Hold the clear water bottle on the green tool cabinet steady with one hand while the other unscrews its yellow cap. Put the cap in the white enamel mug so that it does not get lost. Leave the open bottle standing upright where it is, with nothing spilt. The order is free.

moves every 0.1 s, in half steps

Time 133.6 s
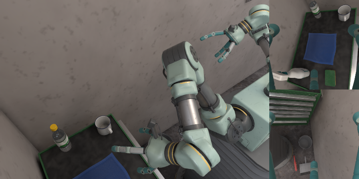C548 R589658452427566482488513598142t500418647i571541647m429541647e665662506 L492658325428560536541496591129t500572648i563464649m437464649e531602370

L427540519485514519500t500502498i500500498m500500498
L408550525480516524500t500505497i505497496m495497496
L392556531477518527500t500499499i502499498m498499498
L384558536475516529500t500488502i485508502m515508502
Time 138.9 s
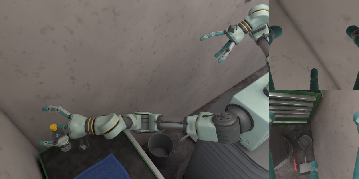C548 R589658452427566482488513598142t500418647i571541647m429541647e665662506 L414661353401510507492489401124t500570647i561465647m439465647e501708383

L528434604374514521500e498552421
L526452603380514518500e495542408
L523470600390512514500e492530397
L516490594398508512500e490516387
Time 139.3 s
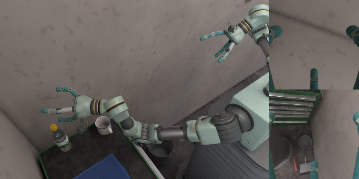C548 R589658452427566482488513598142t500418647i571541647m429541647e665662506 L417654368401506508489434425124t500570647i561465647m439465647e500715369

L512512587405506510500e491504383
L508532578412506506500e492492381
L506552567417504503500e495482384
L503568556420504499500e496472390
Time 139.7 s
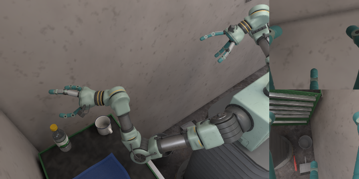C548 R589658452427566482488513598142t500418647i571541647m429541647e665662506 L418659382401507507491404473124t500570647i561465647m439465647e499714350

L502582544424502498500e498466397
L501590531429502497500e500462407
L502596517433502494500e501460418
L501596504438500493500e503458429
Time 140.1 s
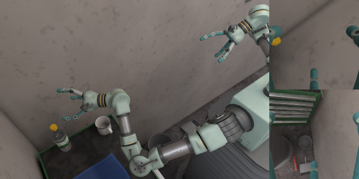C548 R589658452427566482488513598142t500418647i571541647m429541647e665662506 L418674387401511504489401513124t500570647i561465647m439465647e499709334

L501590494444500493500e504460439
L503582486450500494500e504462450
L504572483458500494500e504466460
L505562481465500493500e504474468
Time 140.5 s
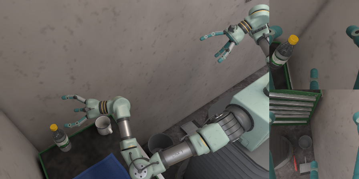C548 R589658452427566482488513598142t500418647i571541647m429541647e665662506 L418687386401515501486408537124t500570647i561465647m439465647e500702324

L503548480472498495500e501478478
L502534484480498497500e502486484
L503520488488498499500
L504508493494500499500
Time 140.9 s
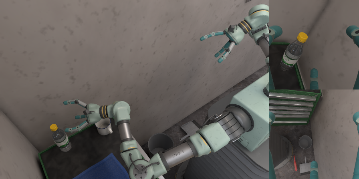C548 R589658452427566482488513598142t500418647i571541647m429541647e665662506 L418694383401517498484414549124t500570647i561465647m439465647e500699320

hold
L504498499
hold
hold
R497500503501502496500t500508500i493496500m507496500 L498508500500502502500
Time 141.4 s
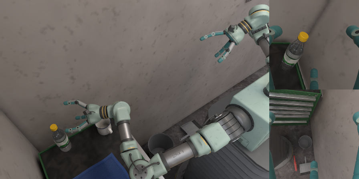C548 R589658452427566482488513598142t500418647i571541647m429541647e665662506 L418695383402517498484415549124t500570647i561465647m439465647e500698319

R486504507500504492500t500512500i490494500m510494500 L490520498499504504500
R470512515500508484500t500511500i490494500m510494500 L478538497
R451518523499510477500t500509499i491495499m509495499 L470550495
R432526533498514467500t500506500i491495500m509495500 L462566495
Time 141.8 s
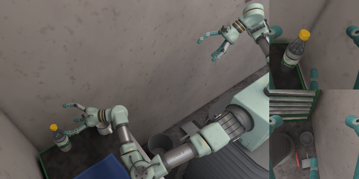C548 R585660454432571485492514599121t500431647i559534647m441534647e662660505 L415700383401516499486415550124t500570647i561465647m439465647e501701319

R418532540497518460500t500505500i491495500m509495500 L458580496
R412536542498522456500t500505500i490494500m510494500 L455588497
R409540544501524455500t500507500i490494500m510494500 L453586497t500498500e508556535
R410542542501524455500t500508500i490494500m510494500 L451580496t500495501i495503501m505503501e507550541
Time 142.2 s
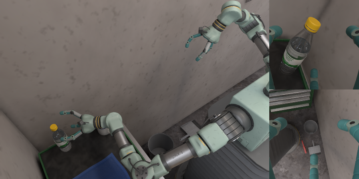C548 R569667462451587490508515598096t500440647i546527647m454527647e650653501 L406715382401516499486415550124t500569647i561465647m439465647e503709323

R410544542501524455500t500508500i490494500m510494500 L450572496t500496500i497502500m503502500e504544544
R412546540501526455500t500508500i490494500m510494500 L449564498t500495500i494503501m506503501
R412548538502526457500t500508500i490494500m510494500 L449558498t500489500i485508501m515509501
R417552537502528457500t500509500i489494500m511494500 L453550499t500498500i497502500m503502500
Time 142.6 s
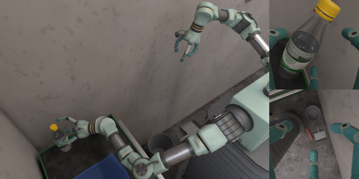C548 R555675468474597496525511596072t500449647i535520647m465520647e634646493 L397726382401516499486415550102t500560647i551471648m449471648e503716329

R419552536504526460500t500511500i495497500m505497500 L460540496i498501499m502501499
R431550531503524464500t500512500i495497500m505497500 L468532496t500502500i502499499m498499499
R442544525504522468500t500512500 L476526496t500498499i498501499m502501499
R459532517504518476500t500502499i494497498m506497498 L482518498t500495500
